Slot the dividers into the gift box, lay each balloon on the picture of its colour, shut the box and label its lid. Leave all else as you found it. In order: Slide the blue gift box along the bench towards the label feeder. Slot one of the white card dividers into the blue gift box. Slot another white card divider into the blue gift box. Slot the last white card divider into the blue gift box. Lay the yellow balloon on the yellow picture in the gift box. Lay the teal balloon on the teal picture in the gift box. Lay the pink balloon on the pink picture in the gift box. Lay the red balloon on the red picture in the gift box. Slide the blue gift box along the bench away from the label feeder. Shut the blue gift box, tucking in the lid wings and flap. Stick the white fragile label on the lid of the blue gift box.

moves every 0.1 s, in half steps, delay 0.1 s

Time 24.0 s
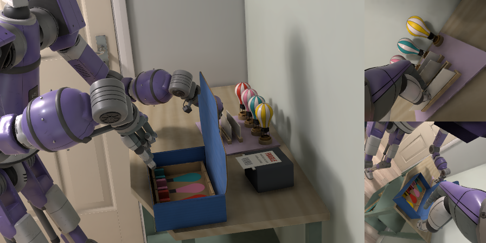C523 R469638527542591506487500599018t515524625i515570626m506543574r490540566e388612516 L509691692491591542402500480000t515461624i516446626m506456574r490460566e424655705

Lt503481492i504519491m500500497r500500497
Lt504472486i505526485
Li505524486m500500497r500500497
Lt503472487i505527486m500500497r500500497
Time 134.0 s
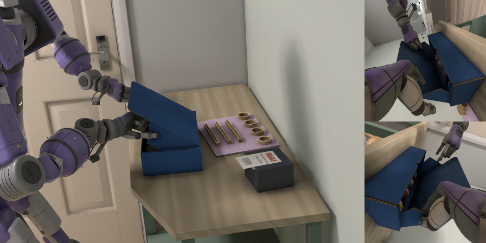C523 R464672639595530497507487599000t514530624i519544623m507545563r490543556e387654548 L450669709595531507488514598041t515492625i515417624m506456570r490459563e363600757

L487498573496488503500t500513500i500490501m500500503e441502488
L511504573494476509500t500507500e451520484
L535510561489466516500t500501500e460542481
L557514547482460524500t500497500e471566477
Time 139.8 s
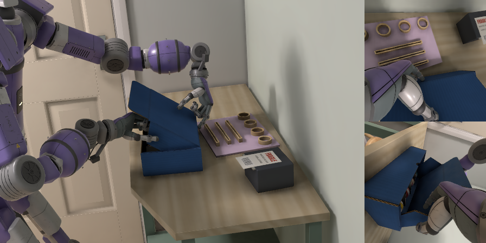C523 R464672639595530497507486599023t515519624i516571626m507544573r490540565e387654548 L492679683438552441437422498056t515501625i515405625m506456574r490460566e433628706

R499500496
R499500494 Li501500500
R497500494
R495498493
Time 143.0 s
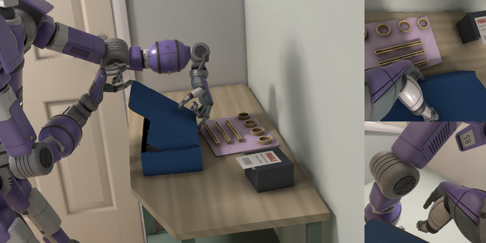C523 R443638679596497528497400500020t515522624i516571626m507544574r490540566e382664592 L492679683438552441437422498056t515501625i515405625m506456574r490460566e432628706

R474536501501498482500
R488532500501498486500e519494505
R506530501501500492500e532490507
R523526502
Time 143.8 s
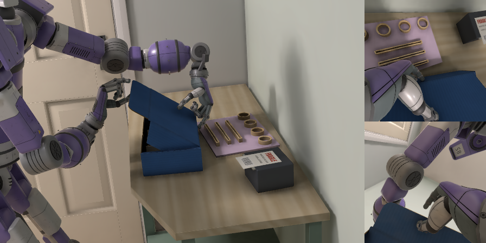C523 R445650680595484528484401499020t515522624i516571626m507544574r490540566e390661595 L492679683438552441437422498056t515501625i515405625m506456574r490460566e432628706

R525518502
R516510501
R508504501
hold
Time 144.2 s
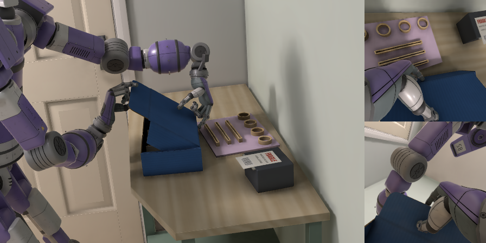C523 R450653680595484528484401499020t515522624i516571626m507544574r490540566e392660597 L492679683438552441437422498056t515501625i515405625m506456574r490460566e432628706

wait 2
Rt500505500i499494500
hold
R500502500500500498500t500505500i500493500
Rt500504500i501493500
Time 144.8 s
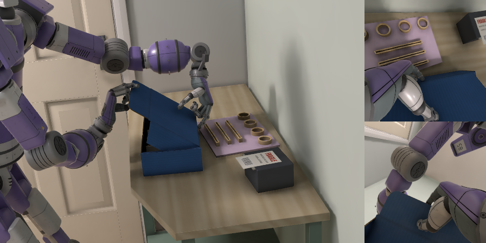C523 R450653680595485528484401499014t515526624i515566626m507544574r490540566e392660597 L492679683438552441437422498056t515501625i515405625m506456574r490460566e432628706

R500500500t500504500i501493500
R500500500500500498500t500504500i500499499
Rt500504500i500500499 Li501500501
R502502500500500498500t500505500
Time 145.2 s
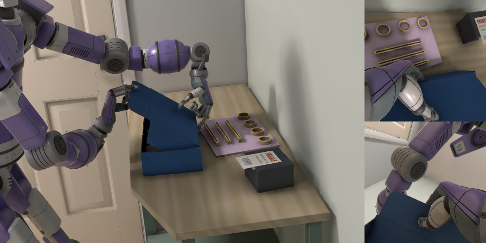C523 R450653680594483528482402500007t515531625i515562626m507544574r490540566e392660598 L492679683438552441437422498056t515501625i515405625m506456574r490460566e432628706

R504498499501500496500t500505498i501493498r500500499
R506496501501500494500t501514495i503481494m500500497r500500497 Li500501500
R508494501500500490500t502524490i505472489
R508496501500500490500t503528488i505473488m500500497r500500497 L500500500500500502500i499501500
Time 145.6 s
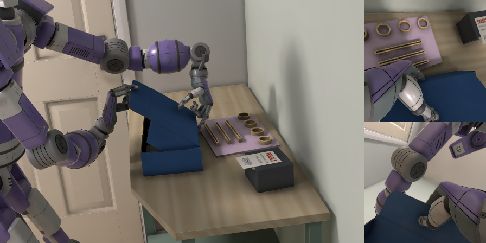C523 R450653680594480528480402499003t515533624i516559625m507544573r490540565e393660598 L492678683438552441437422498056t515501625i516405626m506456574r490460566e432628706

R512496500500500488500t503528488i504478490m500500497r500500497 L498500500499500504500i499501500
R512496500500500488500t503529487i504482491m500500497r500500497 L498500500499500504500
R512500500500500488500i503483492m500500497r500500497 L496500501501500504500i499502500
R512504500500500488500m500500497 L496502501501500506500i499503500
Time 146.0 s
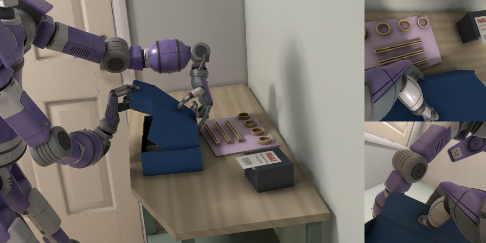C523 R451652680592474528473404500000t516534624i517552622m507544568r490540561e395658600 L492678683437550441438421498057t515501625i515403626m506456574r490460566e433627705

R514510500500500490500m500500497r500501497 L494502503i499504500
R516518501501500492500 L494502503499500506500i499506501
R516526501502498498500t503526488m500501497 Li499507501
R518528501500498502500t503524489i503479490r500501498 Li498509501
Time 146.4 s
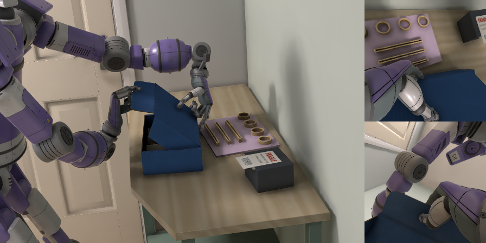C523 R453653680591468528467406500000t516539622i518553623m507544565r490542559e397657604 L491678683436549441440420498058t515501625i516400624m506456574r490460566e434626705

R520530500499498506500t503520491i504476489r500501498 Li497511501
R522530500497498509500t502517493i504474487r500501498 Li497513502
R522524500498498511500t502515493i505472486 Li497514502
R520518500i505473487 Li497515502
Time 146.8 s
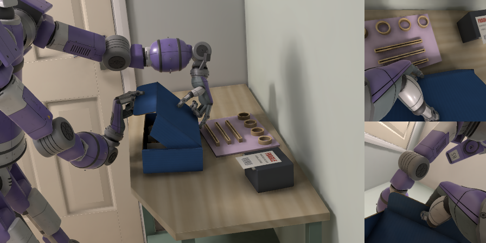C523 R454658680591470528469405499000t516545621i516556625m507545563r490543556e396655609 L492677683436549440440420499059t516502625i517399624m506456574r490460566e435625704

Rt503517492i505475488 Lt498497500i498514502
Rt503519491 Lt498496500i498515502
Rt504520490 Lt497495500
Li498516501
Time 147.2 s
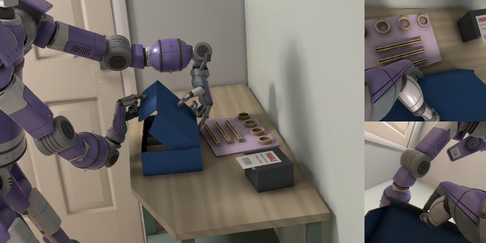C523 R456660680592472529471404499000t515541622i516554624m507545563r490543556e396655610 L492678683436548440441419499061t516505624i515402625m506456574r490460566e435625704

Rt503516493i504482492 Lt497494500
R508504501499502504500t501506498i501494498 Lt497493501i498517502
R506504499499502506500t500499500i500501500
R502506500499502508500t500499500i500501500 L496506501t496493501i498518502
R496506501498500513500t500498500i500501500 L496506501502500500500
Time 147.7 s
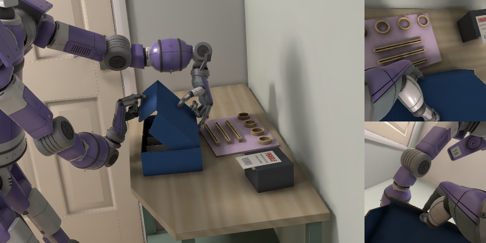C523 R456660680592474528473404499000t515540623i516555625m507545563r490543556e396655609 L492678683436548440441419499059t516503624i515402625m506456574r490460566e435625704

R494508499499500516500t500497500i500501500 L496504501i499517501
R489510498500502520500t500493500i500504499m500500502r500499502 L496504501502502500500i500516501
R490514500498502525500t500488501i499509499r500499505 L496502501500502498500t497494500
R492518499499500527500t500489501i499509499m500499507r500499505 Lt497495500i501514500
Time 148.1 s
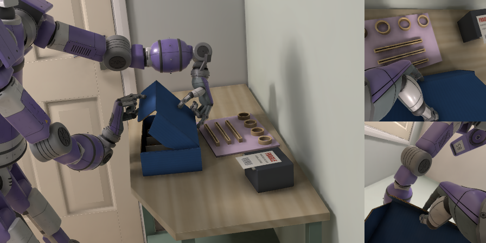C523 R454662680595483528483402499002t515537622i516562625m507545563r490543556e393658605 L492678683436549441441420499054t515501624i513407626m506456574r490460566e435625704

R493520497499500529500t500492502i500506500m499500506r500499505 L496502501500500498500i502512500
R495520497499500529500t500496501i500501500m499500506r500499505 L496502501501500496500t498498500
R498522498499500531500i500496500m500499505r500498504e490508477 L496502501501500494500i502509501
R500524498498500535500i500493500m500499504e492506477 L494502499501500494500t498499500i501507501
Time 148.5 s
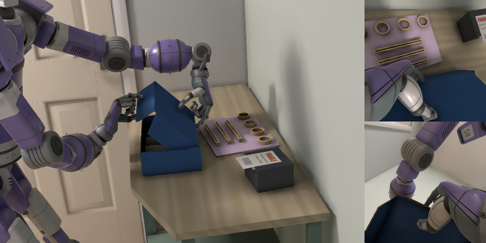C523 R452665680596501528502400500021t515525624i515577625m506545570r490541563e388661600 L492678683436550441439421499050t514498624i514411625m506456574r490460566e433626705

R500528498497500541500i500491499e493506475 L494504499500500490500t499500501i501506501
R500530498498500547500i500490499r500500501e488508476 L492504499500500486500i501505501
R498532498499500549500i500488499e484508480 L490506500499500482500t499501500i501503500
R498532498499500549500i501488499e491506483 L487506498500500478500t499502499i500502500
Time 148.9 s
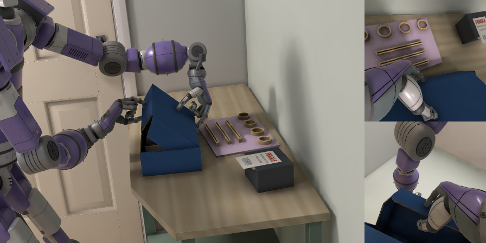C523 R451671680592527528528404501020t515525624i515577625m506543574r490540566e386662595 L491679683440555442433426498050t514498625i515411626m506456574r490460566e429631708

R496534499498500547500i501489499e498504486 L487508498500500476500t500502499i500501500
R494534499497500543500e496502491 L486508499500500476500t500502499i500500501
R494530499498500535500e491502495 L486508499500500476500t500502500i500499500
R494526499499500527500i499502501 L487508498500500476500i500499500
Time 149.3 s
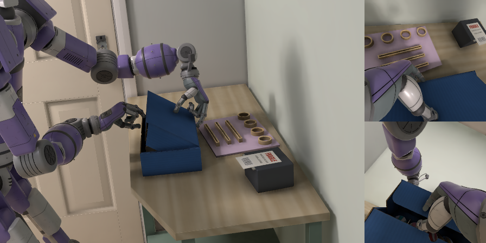C523 R449678680579554528556417501014t515525624i516563624m506543574r490540566e385663592 L490680683450564442422438498052t515500624i515410626m506456574r490460566e420639712

R494520499499500518500i499504501 L489510498500500480500t499502500i500498500
R494512499500500510500i499506501 L493510497501500484500i500498500
R494506499501500506500i499508502 L496510499500500488500i500498500
R492502499i499509502 L496510499500500490500t497500500i500498499
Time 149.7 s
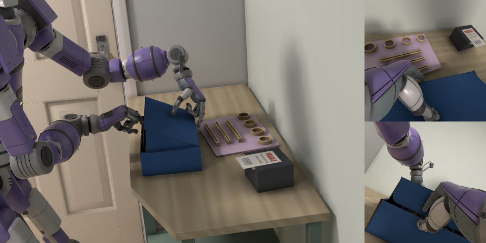C523 R447683680571565527567426502013t515525624i516562624m506543574r490540566e383664592 L489681683460571442414449498056t517502624i515408626m506456574r490460566e413643715

R490496500i498510502 L496508499500500490500t496499500
R488492500i498510501 L493510497500500490500t495498500
R486488499i498510501 L493512497501500486500t495497500i500499500
R484486499i499508501 L493516497502500479500t494497500
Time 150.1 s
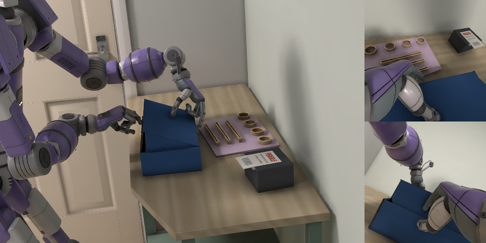C523 R445682680570566528568427501016t515525624i515568625m506544574r490540566e381664592 L489681683464573441411455498058t518504624i515406625m506456574r490460566e410645716

R481482497i500501500 L489520498501500473500t493495500
R479476496i501496499 L492516499501500469500t493494501
R478472492i501495499 L492518499503500469500t493493501
R478472490 L492518499503500469500t493492501
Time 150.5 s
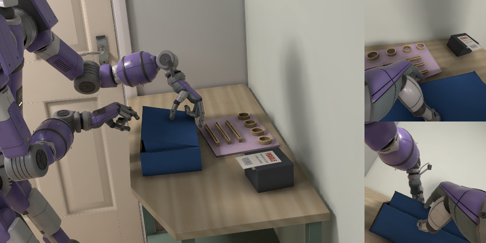C523 R441678679570566528568427501019t515524624i515573626m506544574r490540566e379665590 L488683683476578442405469498060t517505624i515405625m506456574r490460566e403648717

R482476491 L492516499501500473500t492491501
R486484492 L494514499500500480500
R493492495 Lt491490500
hold
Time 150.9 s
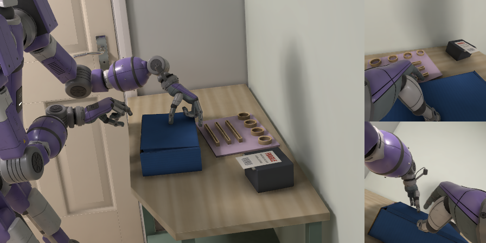C523 R437673677570566528568427501017t515524624i515570625m506543574r490540566e376665588 L487685683488581442401484498058t517503625i515405625m506456574r490460566e395652717

Lt492491500
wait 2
Lt492490500
R502500502
hold
R502502502 Lt492489501
R502502502
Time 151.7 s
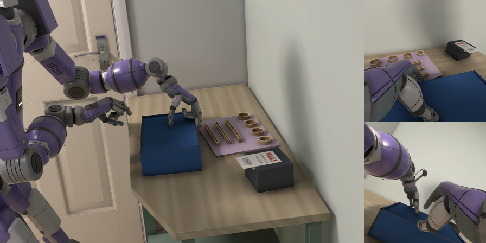C523 R437673677570566528568427501017t515524624i515570625m506543574r490540566e376665588 L487685683490581442401486498057t515503624i515405625m506456574r490460566e394652717

hold
Lt492488500
R507500495i500501500 L502504502t498492500i500505500
R516502487502500498500t500506499i500494499m500500499r500500499e516498487 L502500502t499494500
R534504472503500495500t500501500i500499500m500500501r501500500 L502488502501500496500t500494500i500505500
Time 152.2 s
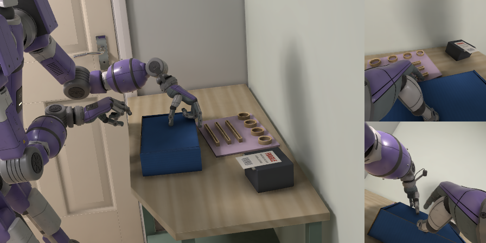C523 R437673677570566528568427501017t515524624i515570625m506543574r490540566e376665588 L487685683489581442401486498056t515502624i515406625m506456574r490460566e395652717

R555504456505500491500t500503500i500497500m500500501r501500500 L500472502501502494500t500494500i500505500
R572504438506500489500t501510498i501490498m500500498r500500498 L496460503502508489500t500495500i500505500
R584504426507500484500t500501500i500499500m500501500r499500500 L493456505505516483500t500495500i500505500
R590504421507498484500t499496501m500500501e549480430 L488466510507528472500t500495500i500505500
